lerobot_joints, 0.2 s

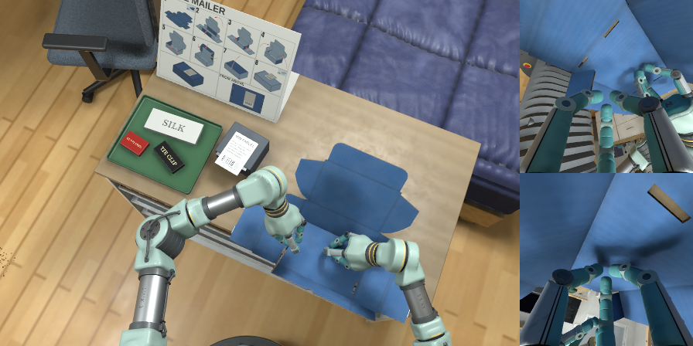R joints 61 22 -59 78 -121 92 15, 557 -15 762, -5 59 -80, -100 -4 3, 11, tips 0 -14 146, 11 7 146, -12 6 147. L joints 70 29 -60 84 136 -116 -107, 513 88 839, -21 -45 -87, 94 -33 -5, 12, tips 0 14 147, 12 -7 147, -13 -7 147. Torso joints 247. Base. Camera 260 64 2052, 30 15 -94, 43 -90 0
{"right_j1.pos": 60.7, "right_j2.pos": 22.2, "right_j3.pos": -58.7, "right_j4.pos": 77.6, "right_j5.pos": -120.6, "right_j6.pos": 91.7, "right_j7.pos": 15.3, "right_grip.pos": 8, "right_thumb_x.pos": 0.0, "right_thumb_y.pos": -13.9, "right_thumb_z.pos": 146.3, "right_index_x.pos": 10.7, "right_index_y.pos": 6.6, "right_index_z.pos": 146.0, "right_middle_x.pos": -12.1, "right_middle_y.pos": 6.4, "right_middle_z.pos": 146.8, "left_j1.pos": 70.0, "left_j2.pos": 29.2, "left_j3.pos": -59.7, "left_j4.pos": 84.3, "left_j5.pos": 135.8, "left_j6.pos": -116.1, "left_j7.pos": -107.5, "left_grip.pos": 8, "left_thumb_x.pos": 0.0, "left_thumb_y.pos": 13.7, "left_thumb_z.pos": 146.9, "left_index_x.pos": 11.9, "left_index_y.pos": -6.7, "left_index_z.pos": 146.7, "left_middle_x.pos": -12.8, "left_middle_y.pos": -7.1, "left_middle_z.pos": 146.8, "t1.pos": 247.1, "forward.pos": 0.0, "left.pos": 0.0, "turn_left.pos": 0.0}

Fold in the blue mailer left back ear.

{"right_j1.pos": 60.0, "right_j2.pos": 22.2, "right_j3.pos": -58.9, "right_j4.pos": 77.1, "right_j5.pos": -120.8, "right_j6.pos": 91.3, "right_j7.pos": 15.0, "right_grip.pos": 24, "right_thumb_x.pos": 0.0, "right_thumb_y.pos": -14.0, "right_thumb_z.pos": 146.4, "right_index_x.pos": 44.5, "right_index_y.pos": 14.7, "right_index_z.pos": 152.9, "right_middle_x.pos": -12.3, "right_middle_y.pos": 6.7, "right_middle_z.pos": 147.0, "left_j1.pos": 69.3, "left_j2.pos": 30.9, "left_j3.pos": -56.3, "left_j4.pos": 77.9, "left_j5.pos": 130.3, "left_j6.pos": -116.4, "left_j7.pos": -110.0, "left_grip.pos": 8, "left_thumb_x.pos": 0.0, "left_thumb_y.pos": 13.3, "left_thumb_z.pos": 146.6, "left_index_x.pos": 12.1, "left_index_y.pos": -6.9, "left_index_z.pos": 146.9, "left_middle_x.pos": -12.8, "left_middle_y.pos": -6.7, "left_middle_z.pos": 146.6, "t1.pos": 246.5, "forward.pos": 0.1, "left.pos": 0.1, "turn_left.pos": 0.0}
